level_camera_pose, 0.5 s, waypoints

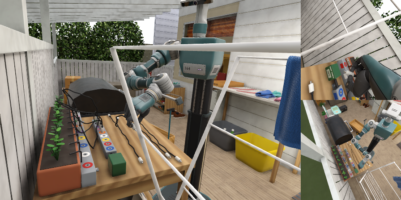R -56 272 638, -42 90 -7, -44 -27 -86, 2, tips 18 34 106, 18 57 108, 7 45 62, -10 43 56, -22 42 51. Base. Camera 421, 2 25 97, 100 -6 0
R486568410458590493456473414002t500500500i500500500m500500500r500500500l500500500 B500500500

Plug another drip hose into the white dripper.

R463562405424564496494486401000t500505497i501494497r500499500
